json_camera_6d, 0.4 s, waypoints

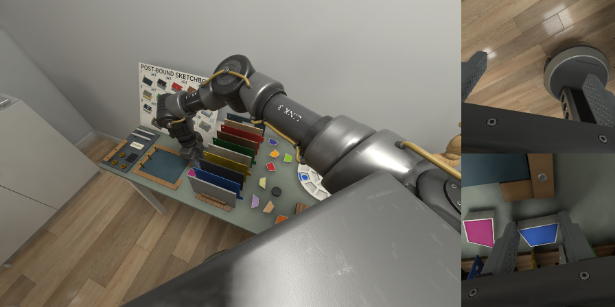R -137 33 746, 17 63 76, 29 -77 58, 45. L -569 111 329, 0 60 80, 91 -34 25, 110. Base. Head -25 53. Camera 639, 0 -60 -80
{"right": {"position": [-0.137, 0.033, 0.746], "rotation": [-0.944, -0.118, 0.310, 0.285, -0.765, 0.577], "gripper": 0.045}, "left": {"position": [-0.569, 0.111, 0.329], "rotation": [-0.421, -0.726, 0.545, 0.907, -0.336, 0.253], "gripper": 0.110}, "base": [0.000, 0.000, 0.000], "head": [-0.434, 0.927]}

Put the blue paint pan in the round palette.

{"right": {"position": [-0.137, 0.020, 0.730], "rotation": [-0.943, -0.119, 0.310, 0.286, -0.765, 0.577], "gripper": 0.041}, "left": {"position": [-0.569, 0.111, 0.329], "rotation": [-0.421, -0.726, 0.544, 0.907, -0.336, 0.253], "gripper": 0.110}, "base": [0.000, 0.000, -0.001], "head": [-0.433, 0.927]}
